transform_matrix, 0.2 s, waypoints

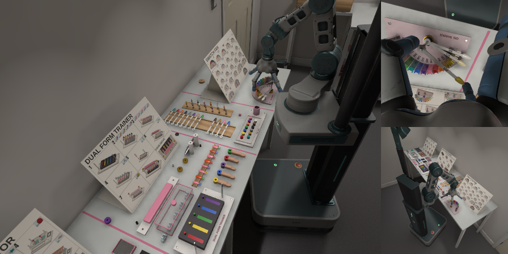R 199 -254 874, 0 0 -100, 80 60 0, 132, tips 0 -75 157, 122 0 140, 0 76 158, -121 0 141. Base. Camera 405 1003 1721, 15 -72 -68, -99 -11 -10
matrix: -0.600 0.800 -0.002 0.199 0.800 0.600 -0.003 -0.254 -0.001 -0.004 -1.000 0.874; gripper: 0.132; thumb: 0.000 -0.075 0.157; index: 0.122 0.000 0.140; middle: 0.000 0.076 0.158; ring: -0.121 0.000 0.141
base: 0.000 0.000 0.000

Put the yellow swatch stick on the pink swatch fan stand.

matrix: -0.600 0.800 -0.002 0.199 0.800 0.600 -0.004 -0.254 -0.002 -0.004 -1.000 0.866; gripper: 0.129; thumb: 0.000 -0.074 0.157; middle: 0.000 0.074 0.157; ring: -0.122 0.000 0.140
